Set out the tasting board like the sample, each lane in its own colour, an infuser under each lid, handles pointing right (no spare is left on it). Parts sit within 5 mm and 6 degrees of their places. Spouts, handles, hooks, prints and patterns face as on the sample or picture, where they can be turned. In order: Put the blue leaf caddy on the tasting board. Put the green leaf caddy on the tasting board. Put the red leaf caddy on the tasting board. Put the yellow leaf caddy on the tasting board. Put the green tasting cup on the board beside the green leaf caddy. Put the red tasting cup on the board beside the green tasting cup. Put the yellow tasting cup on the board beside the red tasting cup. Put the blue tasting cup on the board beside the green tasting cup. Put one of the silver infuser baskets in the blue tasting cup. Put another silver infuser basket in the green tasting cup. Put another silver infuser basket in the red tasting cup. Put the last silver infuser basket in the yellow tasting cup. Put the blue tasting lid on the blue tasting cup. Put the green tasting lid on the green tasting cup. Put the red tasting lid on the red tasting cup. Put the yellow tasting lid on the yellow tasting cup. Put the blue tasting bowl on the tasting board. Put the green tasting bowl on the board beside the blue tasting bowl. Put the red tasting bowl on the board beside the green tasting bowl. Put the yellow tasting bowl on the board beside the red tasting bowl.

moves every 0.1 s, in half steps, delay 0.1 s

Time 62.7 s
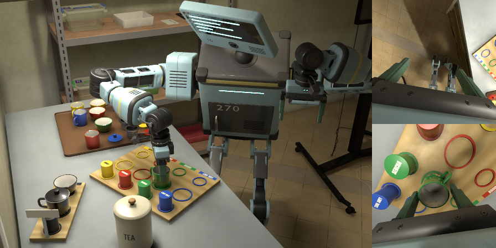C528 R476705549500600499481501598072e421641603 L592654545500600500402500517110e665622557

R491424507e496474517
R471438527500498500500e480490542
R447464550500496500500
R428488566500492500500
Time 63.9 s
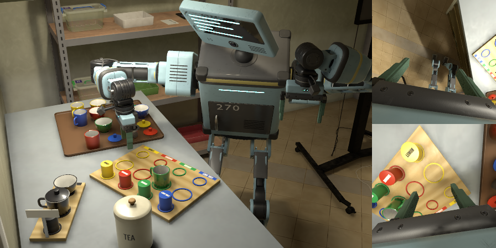C528 R438696585500600499460501591076e413654660 L592654545500600500402500517110e665622557

R421512574500482502500e530530595
R421510574500484502500e535526585
R421510574502484502500e536526577
R421512570502484500500e535522563
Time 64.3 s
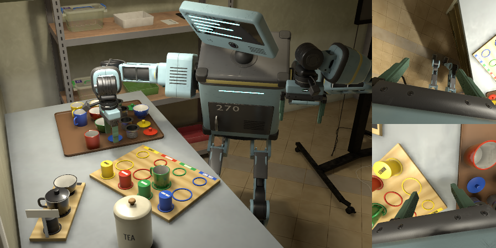C528 R421699602500600499448501586076e420661680 L592654545500600500402500517110e665622557

R421512572502486502500e534516555
R426510568500490502500
R436508561500492502500
R454506543
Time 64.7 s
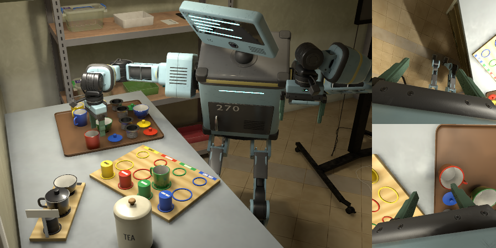C528 R405702617500600499441501581076e427664690 L592654545500600500402500517110e665622557

R472504525
R487502511
hold
hold
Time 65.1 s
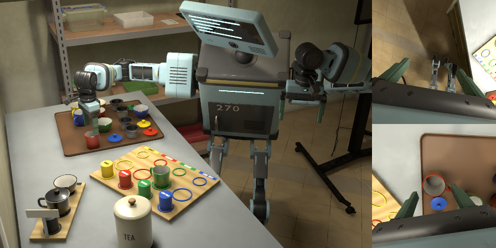C528 R399703622500600500440500580076e428664692 L592654545500600500402500517110e665622557

R500500498
R500502498
R500516498500500498500
R500530498
R500540500500498498500
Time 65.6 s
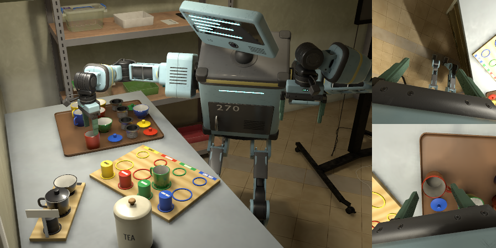C528 R399706622501600500440501580076e428665692 L592654545500600500402500517110e665622557

R500542500
R500534500
R500522500
R500510500
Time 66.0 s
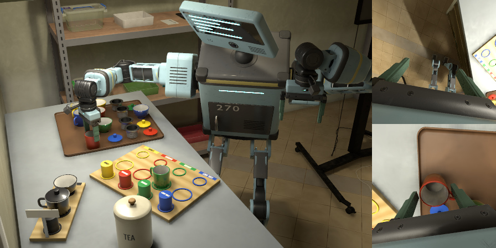C528 R399713622501600500439501579076e429666693 L592654545500600500402500517110e665622557

hold
hold
R500500500500500500480
hold
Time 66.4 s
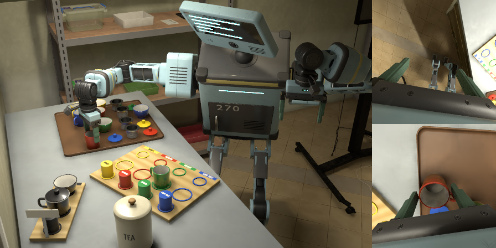C528 R399713622501600500439501579068e429666693 L592654545500600500402500517110e665622557

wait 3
R500500500500500500492
hold
hold
R502480498500500500490
R505462493
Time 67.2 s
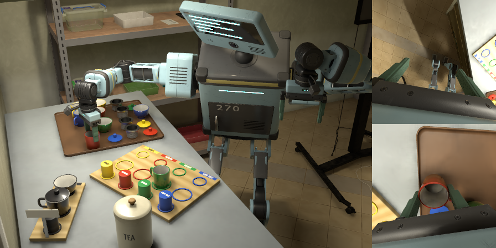C528 R399712622501600500439501579061e429666693 L592654545500600500402500517110e665622557

R520456480500498500500
R540462462500492500500
R559470444500482500500e472480463
R571476430500472500500
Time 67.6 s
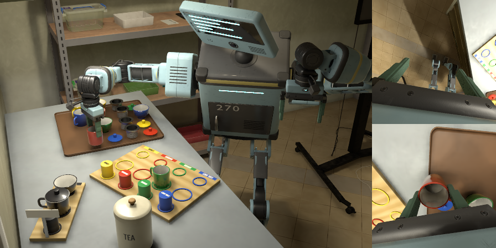C528 R409703612501600500432501573061e425664688 L592654545500600500402500517110e665622557

R579478424500466500500
R579480424500462500500
R579480424500458500500
R577480424500458500500
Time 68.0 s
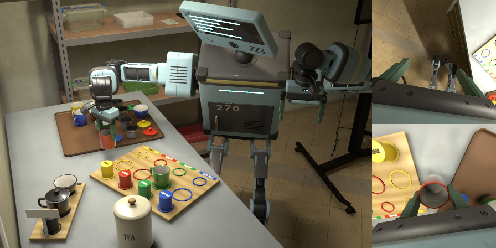C528 R424699597500600500416500554061e417659673 L592654545500600500402500517110e665622557

R579478424500458498500
R579478426500458498500
R577478426498460500500
R577480426498462500500
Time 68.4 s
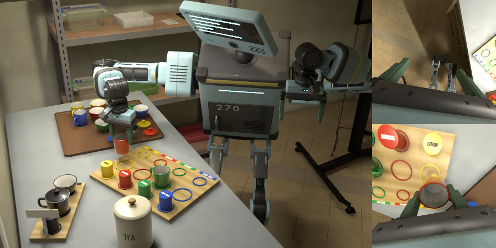C528 R443694579500600500402500522061e411650651 L592654545500600500402500517110e665622557

R573480428500468498500
R568482433500474500500
R551496449500484500500e508482423
R533514469e506498455
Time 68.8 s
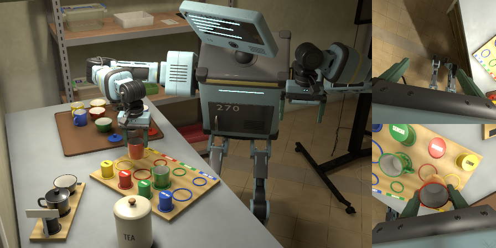C528 R455692566499600500400499506061e412642630 L592654545500600500402500517110e665622557

R515542486
R504562496
R500558502
R500538502
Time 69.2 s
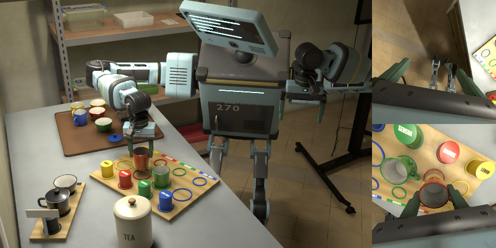C528 R457703565500600500400500506061e412644627 L592654545500600500402500517110e665622557

R500518500
hold
hold
hold
R500508500
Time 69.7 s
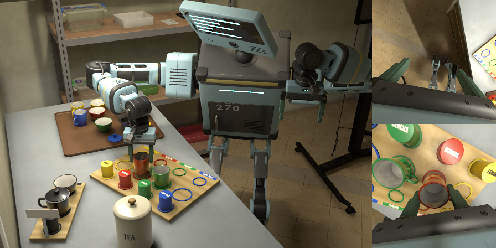C528 R457705564500600500400500506061e412645627 L592654545500600500402500517110e665622557

R500516500500498500500
R500518500
R500516500
R500510500
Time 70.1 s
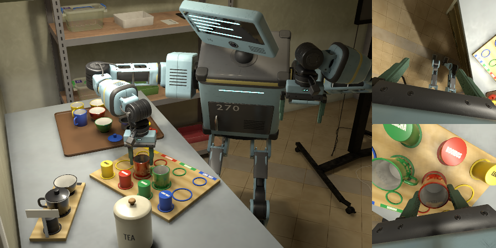C528 R457709564500600500400500505061e412645626 L592654545500600500402500517110e665622557

R500506500
hold
hold
R500502500500500500511
hold
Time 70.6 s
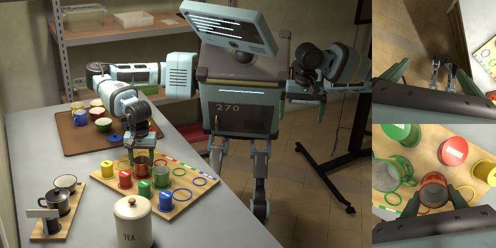C528 R457710564500600500400500505061e412646626 L592654545500600500402500517110e665622557

hold
hold
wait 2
R500478500
R500456500
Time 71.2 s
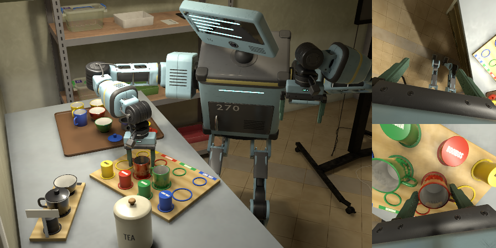C528 R457708564500600500400500505072e412645627 L592654545500600500402500517110e665622557

R496434502
R491422511
R474436537
R456462563500498500500
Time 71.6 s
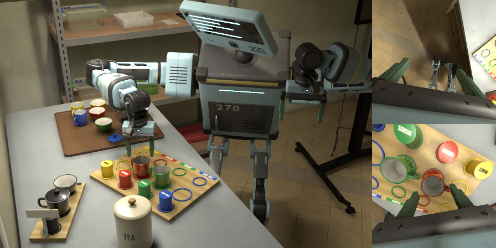C528 R455695566500600500400500505072e411643632 L592654545500600500402500517110e665622557

R442486582500494500500
R439500589500490500504
R437508591500490502500
R437508589500490502500e522550614
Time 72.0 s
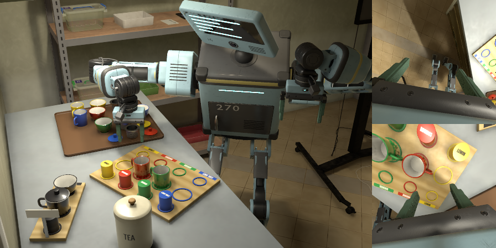C528 R443692584500600499400500500076e412653657 L592654545500600500402500517110e665622557

R437508589502488502500e531544609
R435508591502488500500e541542608
R435508591500486500500e550532601
R435510591502486502500e555510603
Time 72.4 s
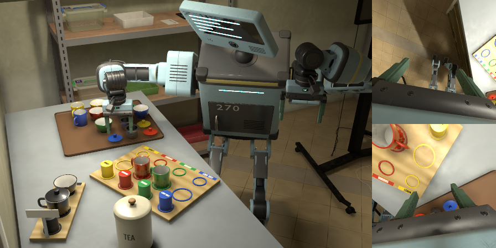C528 R428695607501600499401500489076e421662681 L592654545500600500402500517110e665622557

R437510591502486502500e556492593
R437508589502486502500e556500579
R437506589500486500500e557496569
R435506589500484500500e557482565
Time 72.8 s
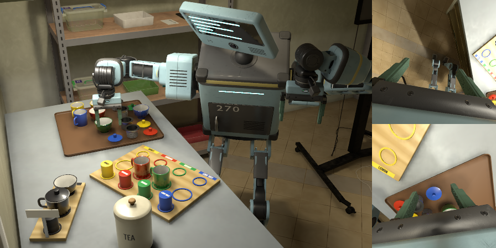C528 R414696626500600499402500479076e433661699 L592654545500600500402500517110e665622557

R435508591502484502500e552486553
R435506589500486502500
R437508591500486500500
R437508591500486500500
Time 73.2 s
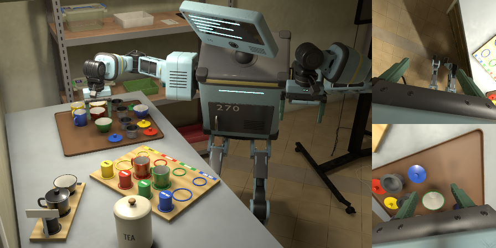C528 R401698646500600499405500469076e444660708 L592654545500600500402500517110e665622557

R435508591502486502500
R435508589502486502500
R435508589502486502500
R435508591500488500500
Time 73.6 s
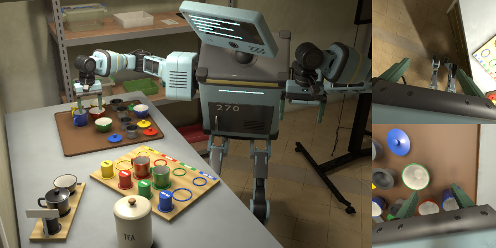C528 R389700664500600500408500460076e448659711 L592654545500600500402500517110e665622557

R435508591500488500500
R435508589502490502500
R440508580502492502500e483502488
R447506572500494502500
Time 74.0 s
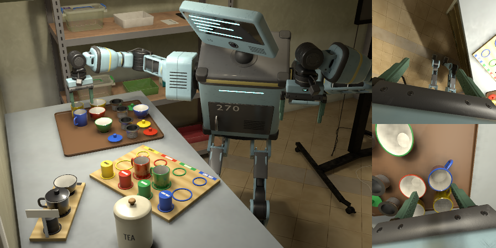C528 R375702684500600500412500453076e446659710 L592654545500600500402500517110e665623557

R461504552
R475502531
R487502511
hold
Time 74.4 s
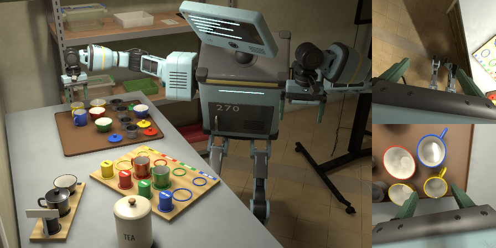C528 R368703694500600499413500452076e443658708 L592654545500600500402500517110e665623557

hold
R500500500
R500502500
R498514500500500498500
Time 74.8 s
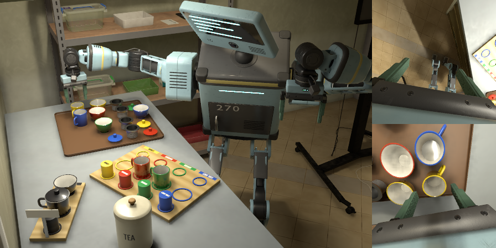C528 R368703694500600500413499451076e443658708 L592654545500600500402500517110e665622557

R498530498500498498500
R498540498
R498544500
R500534502
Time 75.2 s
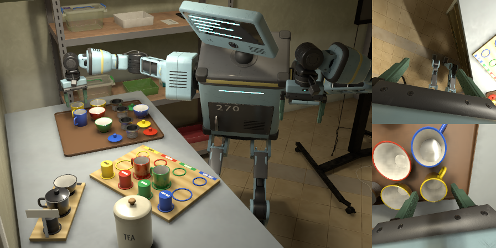C528 R367711694501600499413500451076e443661707 L592654545500600500402500517110e665622557

R500522500
R500510500
R500504500
hold
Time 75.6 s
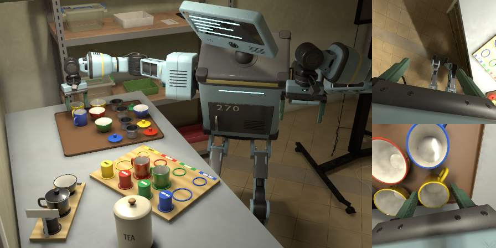C528 R368714694501600500413500451076e443663707 L592654545500600500402500517110e665622557

hold
R500500500500500500480
hold
hold
hold
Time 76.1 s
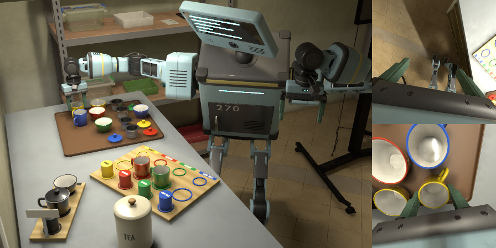C528 R368714694501600500413500451062e443663707 L592654545500600500402500517110e665623557

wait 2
R500480500500500500490
R500458498
R503428494
R507410489
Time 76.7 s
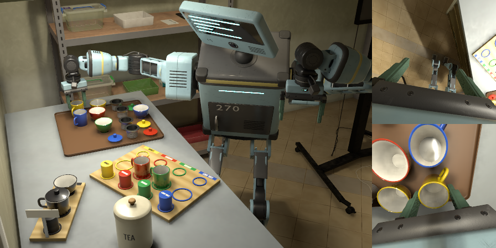C528 R368706694501600499413500451062e443659708 L592654545500600500402500517110e665623557

R512418481
R519440470500502500500
R533468448500514500500
R547488429500528500500
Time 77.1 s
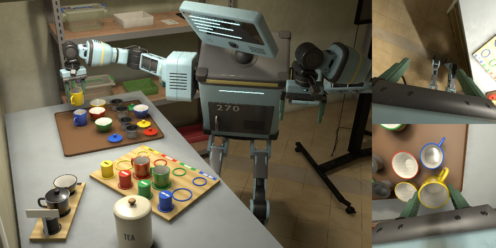C528 R371693689500600500412500452062e444655709 L592654545500600500402500517110e665622557

R556496416500536500500
R557498410498544500500
R559500410498548498500
R559500408498552498500
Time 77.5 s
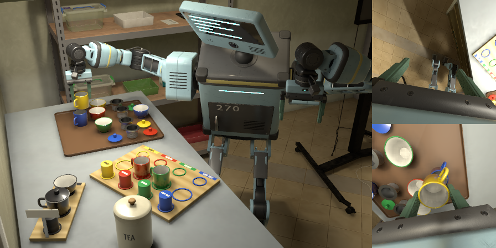C528 R382692670500600500402500479062e445658709 L592654545500600500402500517110e665622557

R559500408500556500500
R559500408500558500500e483500488
R559500408498560500500e476498480
R559500408498562500500
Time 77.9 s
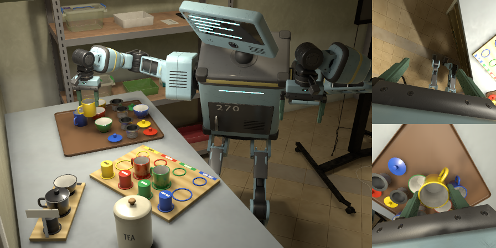C528 R395691651500600500402500520062e441659706 L592654545500600500402500517110e665622557

R557500408498562500500
R557500408498562498500
R557500408498562498500
R559500408498562500500
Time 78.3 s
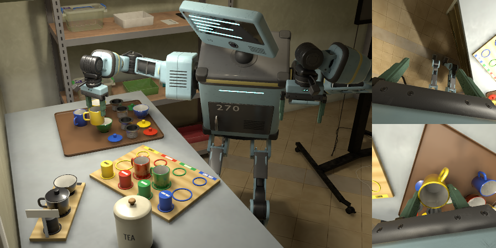C528 R407691631500600500421500562062e432659698 L592654545500600500402500517110e665622557

R559498410498560500500
R559498410498558500500
R557498410500556498500
R557500410500552498500
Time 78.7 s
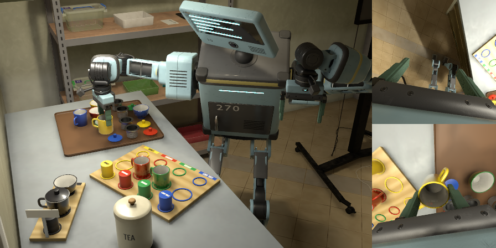C528 R421691608500600500460500592062e421655683 L592654545500600500402500517110e665622557

R557500408498548500500
R557498410498544500500
R554498416498538500500
R549500425500528500500
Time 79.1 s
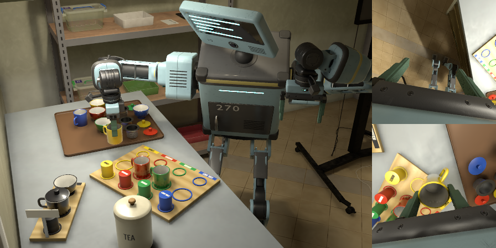C528 R431691591500600500488500599062e413651662 L592654545500600500402500517110e665622557

R535508444500514500500
R521522468
R509546487
R504564498
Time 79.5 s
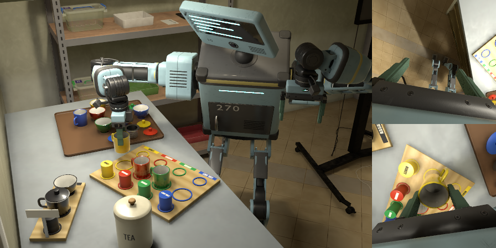C528 R438695581499600500497500600062e411650652 L592654545500600500402500517110e665622557

R500556500
R500536500
R500516500
hold
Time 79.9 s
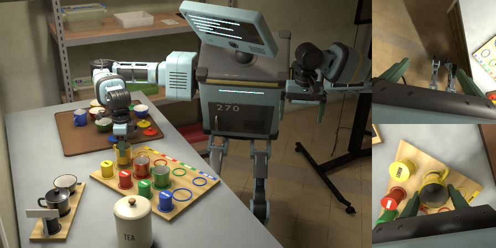C528 R438705580499600500497500600062e411651652 L592654545500600500402500517110e665622557

R500498502500500498500
hold
hold
R500508498
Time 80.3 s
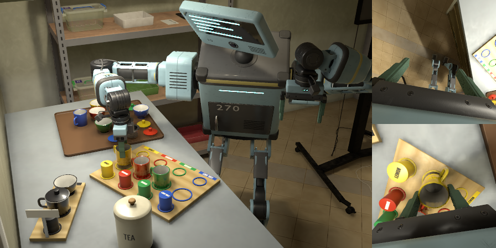C528 R438705581500600500497500600062e411651653 L592654545500600500402500517110e665622557

R500516498
R500518498500502502500
R500514498
R502508500
